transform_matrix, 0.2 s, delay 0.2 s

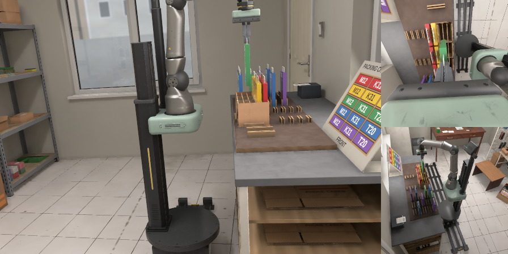R 379 -197 1224, 0 0 -100, -100 -1 0, 1. Base. Camera 317 -1681 1251, -13 96 -25, 99 12 -7
matrix: 0.013 -1.000 -0.002 0.379 -1.000 -0.013 0.003 -0.197 -0.003 0.002 -1.000 1.224; gripper: 0.001
base: 0.000 0.000 0.000

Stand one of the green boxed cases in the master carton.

matrix: 0.012 -1.000 -0.002 0.390 -1.000 -0.012 0.000 -0.258 0.000 0.002 -1.000 1.182; gripper: 0.000
